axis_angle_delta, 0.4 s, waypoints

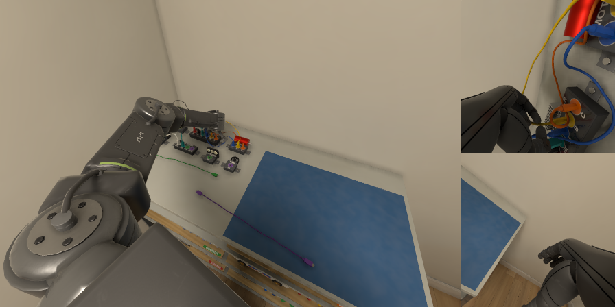R 344 -419 310, 0 0 -100, 100 1 0, 81, tips 13 -10 103, 18 89 104, 3 90 105, -11 90 102, -24 88 86. L 619 550 73, -11 63 -77, -99 -17 0, 1, tips 15 -28 90, 15 -47 92, 5 -36 62, -8 -34 56, -18 -33 50. Base. Head 37 46. Camera 117 48 621, 56 42 -72, 60 -80 0

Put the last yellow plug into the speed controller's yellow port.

right position: 0.0 0.0 0.0; thumb: 0.0 0.0 0.0; index: 0.0 0.0 0.0; ring: 0.0 0.0 0.0
left position: -0.1 0.4 -2.2; rotation: 0.86 -0.35 -0.37 0.1; gripper: 0.0; thumb: 0.0 -0.4 0.0; index: 0.1 0.8 -0.1; middle: 0.0 0.0 0.0; little: 0.0 0.0 0.0
base: 0.0 0.0 0.0
